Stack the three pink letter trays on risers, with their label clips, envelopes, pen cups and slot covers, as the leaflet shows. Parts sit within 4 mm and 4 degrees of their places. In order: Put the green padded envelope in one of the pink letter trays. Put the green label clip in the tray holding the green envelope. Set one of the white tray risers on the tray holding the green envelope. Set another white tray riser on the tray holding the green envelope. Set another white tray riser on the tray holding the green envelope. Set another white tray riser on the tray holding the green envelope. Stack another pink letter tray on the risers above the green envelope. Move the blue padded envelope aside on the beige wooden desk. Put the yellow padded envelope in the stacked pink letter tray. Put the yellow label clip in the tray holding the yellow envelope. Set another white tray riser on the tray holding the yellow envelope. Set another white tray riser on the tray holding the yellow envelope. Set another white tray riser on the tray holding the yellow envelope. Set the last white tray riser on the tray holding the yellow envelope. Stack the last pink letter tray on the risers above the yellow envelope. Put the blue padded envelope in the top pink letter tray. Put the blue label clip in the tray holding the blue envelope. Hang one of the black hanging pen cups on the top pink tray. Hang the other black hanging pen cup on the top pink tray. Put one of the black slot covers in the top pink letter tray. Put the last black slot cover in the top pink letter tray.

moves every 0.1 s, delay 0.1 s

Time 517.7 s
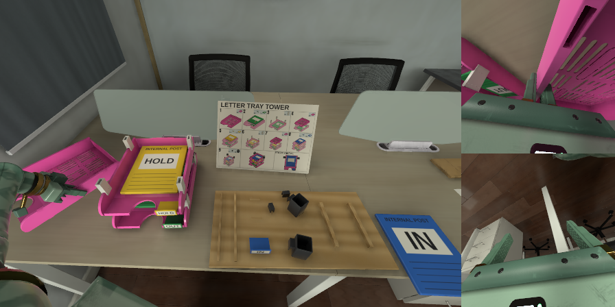C544 R587675232515591540406500534110e537598158 L365649348530587539419500559008e389597268 E520544

L514446502
L514447502501499499500
L516447503501498499500
L519448504501497500500
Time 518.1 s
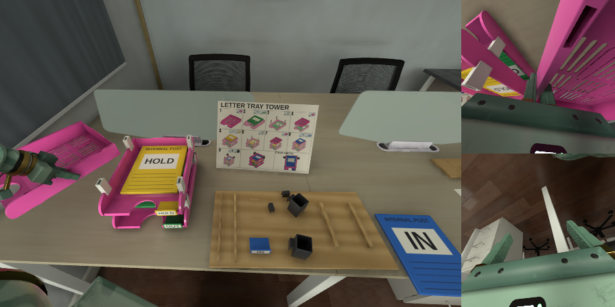C544 R587675232515590540406500534110e537598158 L370626350528587541417501556008e384592263 E520544

L527455505501496500500
L538468508501494500500e496494502
L546481510501493500500
L550491511501492500500
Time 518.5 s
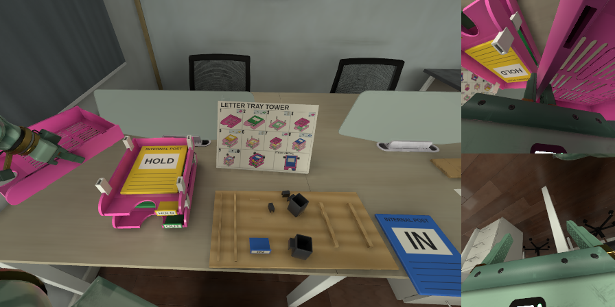C544 R587675232515590540406500534110e537598158 L383609353524587543412500548008e379586263 E520544

L553496511501491499500
L552499510501491499500e503500513
L552499510501491500500e503498518
L551499510501491500500e503494523
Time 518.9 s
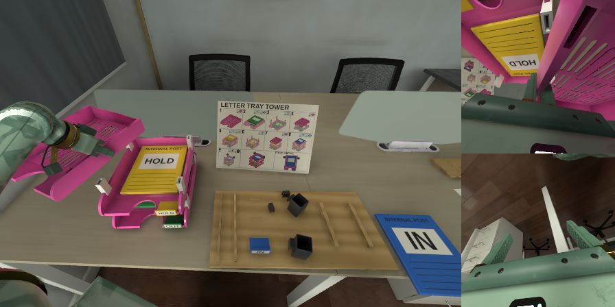C544 R587675232515591540406500534110e537598158 L405608358517587546406501534008e379585267 E520544

L551499510501491500500e504491528
L551500511501491500500e508492533
L550500511501490500500e516498537
L549499511501490500500e526507538
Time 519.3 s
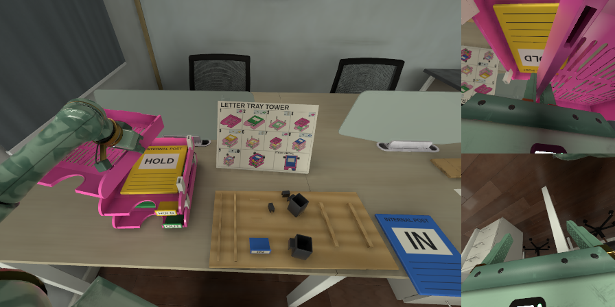C544 R587675232515591540406500534110e537598158 L428608363509587548402500518008e381582279 E520544

L550499511500491499500e535514538
L551499511500491499500e542517536
L547499511501491500500
L539499509501493501500
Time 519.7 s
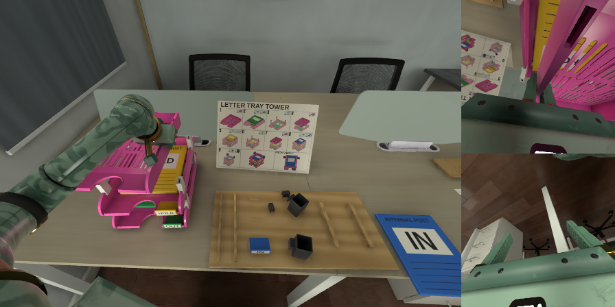C544 R587675232515591540406500534110e537598158 L450608368502587549400501503008e396587295 E520544

L526500505501496500500
L511499502
hold
hold
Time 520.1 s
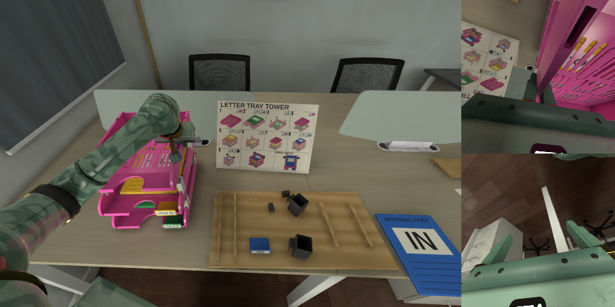C544 R587675232515591540406500534110e537598158 L460608371500587550400501497008e407590303 E520544

L500499499500500502500
L500499499
hold
hold
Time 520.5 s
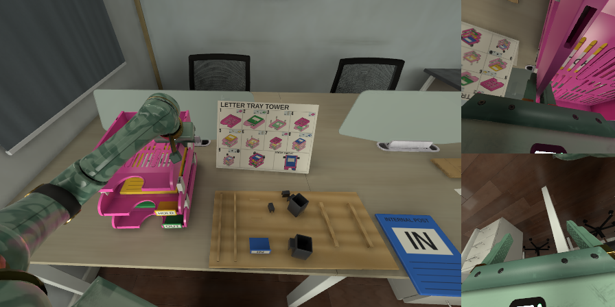C544 R587675232515591540406500534110e537598158 L460608370499587550400500497008e407590303 E520544

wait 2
L499500499
hold
L499499500
hold
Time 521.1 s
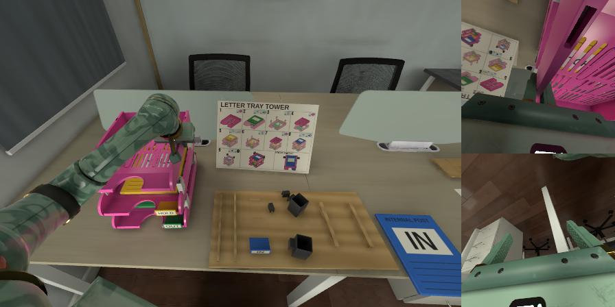C544 R587675232515591540406500534110e537598158 L459608370499587550400500497008e407590302 E520544

hold
L500506498499499502500
L500512497
L500513498
L500512499
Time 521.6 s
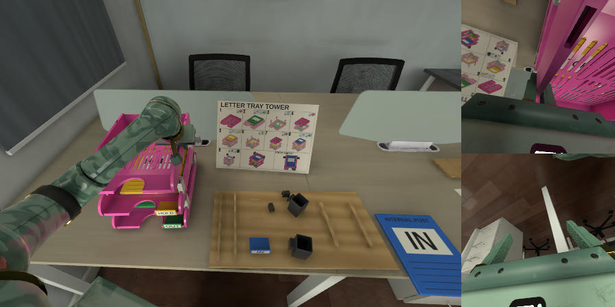C544 R587675232515591540406500534110e537598158 L460611370498587549400500497008e407591302 E520544

L500510499499500501500
L500508499
L500505499
hold
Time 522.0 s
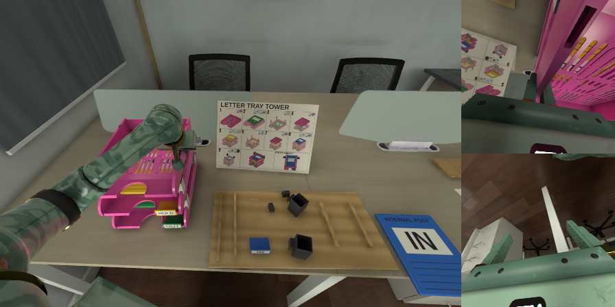C544 R587675232515591540406500534110e537598158 L460616370498587548400500497008e407592300 E520544

hold
hold
hold
L499502500500500500522
hold
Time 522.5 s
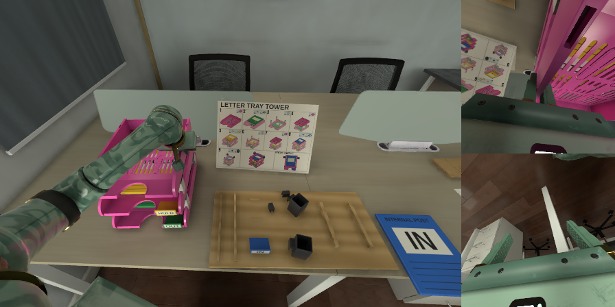C544 R587675232515590540406500534110e537598158 L460616370498587549400500497008e407592300 E520544

hold
hold
L501491499
L501478499
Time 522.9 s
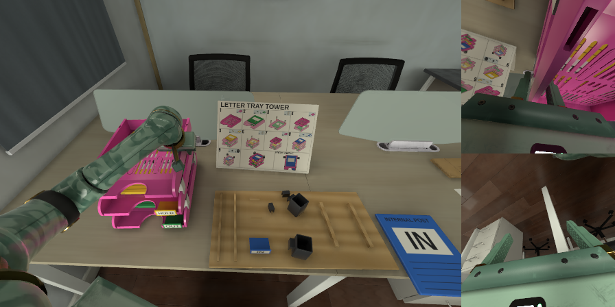C544 R587675232515591540406500534110e537598158 L459616370498587549400499497030e407593300 E520544

L498467500
L496463501
L486465505e496484510
L471473511500499501500e488485503
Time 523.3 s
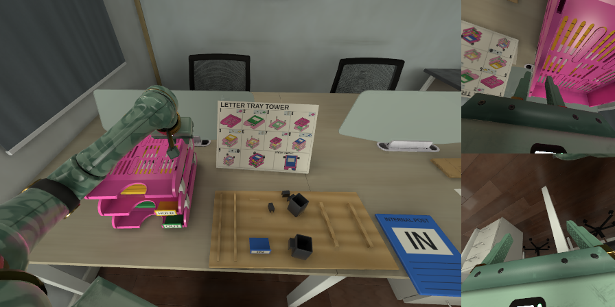C544 R587675232515591540406500534110e537598158 L458602370498587549400499497030e407588304 E520544

L465482513e483487497
L468488511500500500500e484490495
L478493508e490495496
L490497503
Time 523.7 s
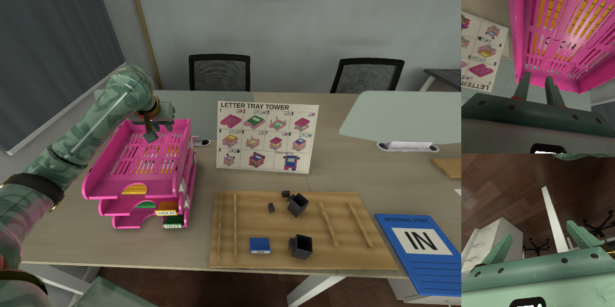C544 R587675232515590540406500534110e537598158 L445595375498587549400499497030e401582304 E520544

hold
hold
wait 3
L501500500
hold
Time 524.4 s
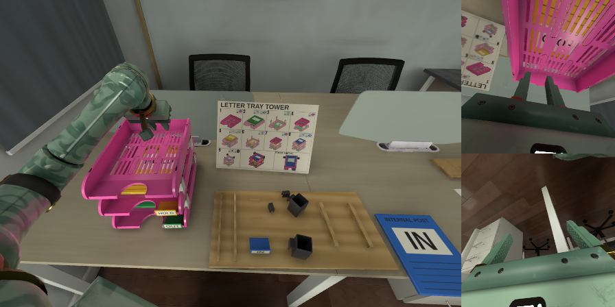C544 R587675232515591540406500534110e537598158 L443595376497587549400499496030e400582304 E520544

hold
L500499500
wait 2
B500498500
B500494501
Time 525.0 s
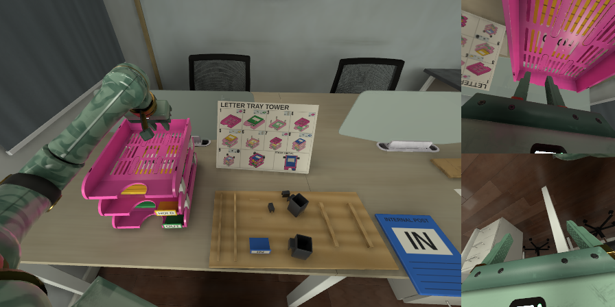C544 R587675232515591540406500534110e537598158 L443595376497587549400499496030e400582304 E520544

B499490501
B499486502
B499482502
B499478503
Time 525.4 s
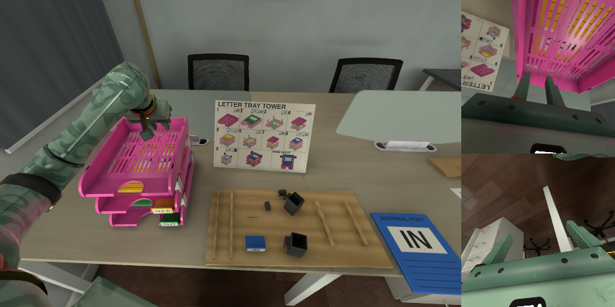C544 R587675232515590540406500534110e536598159 L443595376497587549400499496030e399582304 E520544

B498475503
B498471503
B498468504
B498465505
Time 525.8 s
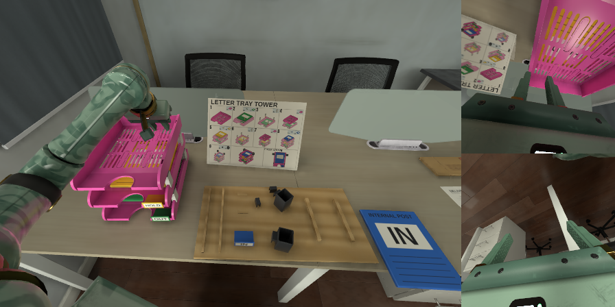C544 R587675232515590540406500534110e535598159 L443595376497587549400499496030e399582305 E520544

B497461505
B497457505
B497455505
B497453505
